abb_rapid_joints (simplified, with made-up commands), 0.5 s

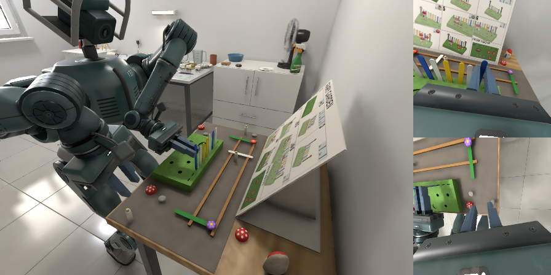R joints 136 67 -120 115 -63 80 -145, 401 -262 132, 10 26 -96, 16 -96 -24, 24. L joints 125 -14 -122 117 -132 93 -38, 441 -60 98, 97 1 -25, 1 -100 0, 11. Torso joints 234. Base. Camera 671 -448 432, -37 76 -54, 90 44 0
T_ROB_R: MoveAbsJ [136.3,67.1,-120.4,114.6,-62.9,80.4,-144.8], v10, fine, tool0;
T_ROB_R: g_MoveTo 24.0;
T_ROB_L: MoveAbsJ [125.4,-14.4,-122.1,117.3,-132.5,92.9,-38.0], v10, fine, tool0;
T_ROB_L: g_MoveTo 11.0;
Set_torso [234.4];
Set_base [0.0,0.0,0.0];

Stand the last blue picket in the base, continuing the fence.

T_ROB_L: MoveAbsJ [124.2,-15.4,-123.2,116.9,-133.3,93.3,-36.7], v20, fine, tool0;
T_ROB_L: g_MoveTo 0.0;
